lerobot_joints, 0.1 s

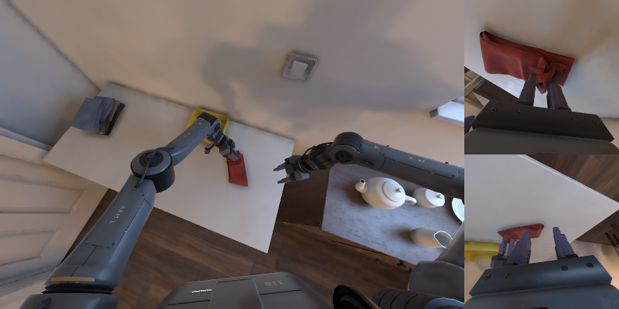R joints 77 68 -105 117 -50 5 38, 358 -229 151, -5 46 -88, -99 -12 0, 46. L joints 66 -4 -102 32 -60 26 40, 510 -44 38, -25 -45 -85, 96 -2 -27, 26. Torso joints 549. Base. Head -5 69. Camera 216 -5 826, 36 -3 -93, -9 -100 0
{"right_j1.pos": 76.6, "right_j2.pos": 67.9, "right_j3.pos": -104.6, "right_j4.pos": 117.4, "right_j5.pos": -50.2, "right_j6.pos": 5.1, "right_j7.pos": 38.4, "right_grip.pos": 49, "left_j1.pos": 65.8, "left_j2.pos": -3.6, "left_j3.pos": -101.5, "left_j4.pos": 31.7, "left_j5.pos": -60.2, "left_j6.pos": 26.4, "left_j7.pos": 40.1, "left_grip.pos": 28, "t1.pos": 548.9, "forward.pos": 0.0, "left.pos": 0.0, "turn_left.pos": 0.0, "pan.pos": -5.1, "tilt.pos": 68.8}

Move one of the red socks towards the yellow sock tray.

{"right_j1.pos": 76.6, "right_j2.pos": 67.9, "right_j3.pos": -104.6, "right_j4.pos": 117.3, "right_j5.pos": -50.2, "right_j6.pos": 5.1, "right_j7.pos": 38.4, "right_grip.pos": 49, "left_j1.pos": 66.4, "left_j2.pos": -2.8, "left_j3.pos": -100.7, "left_j4.pos": 33.0, "left_j5.pos": -60.8, "left_j6.pos": 25.7, "left_j7.pos": 40.3, "left_grip.pos": 28, "t1.pos": 549.0, "forward.pos": 0.0, "left.pos": 0.0, "turn_left.pos": 0.0, "pan.pos": -5.0, "tilt.pos": 68.8}
